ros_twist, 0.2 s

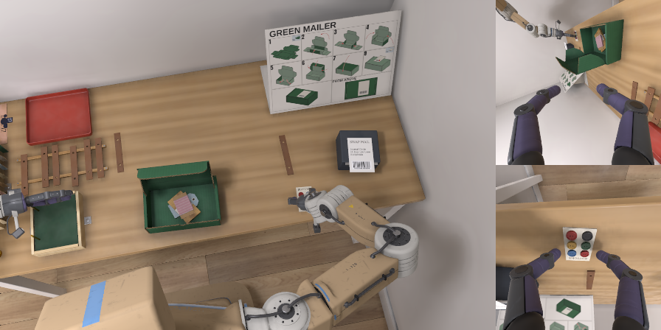R 380 -458 27, 37 -3 -93, 9 100 0, 56, tips 0 -36 146, 0 37 147. L 447 200 251, 10 -94 -34, 19 35 -92, 57, tips 0 37 146, 0 -36 147. Base. Camera 11 -199 1438, 34 -7 -94, -19 -98 0

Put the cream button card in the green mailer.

right_twist: {linear: {x: 0.009, y: 0.006, z: -0.043}, angular: {x: 0.00, y: 0.00, z: 0.00}}
right_gripper: {position: 0.047}
right_thumb: {thumb_x: 0.000, thumb_y: 0.020, thumb_z: 0.000}
right_index: {index_x: 0.000, index_y: -0.018, index_z: 0.000}
left_twist: {linear: {x: 0.000, y: 0.000, z: 0.000}, angular: {x: 0.00, y: 0.00, z: 0.00}}
left_gripper: {position: 0.058}
left_thumb: {thumb_x: 0.000, thumb_y: 0.000, thumb_z: 0.000}
left_index: {index_x: 0.000, index_y: 0.000, index_z: 0.000}
cmd_vel: {linear: {x: 0.000, y: 0.000}, angular: {z: 0.00}}
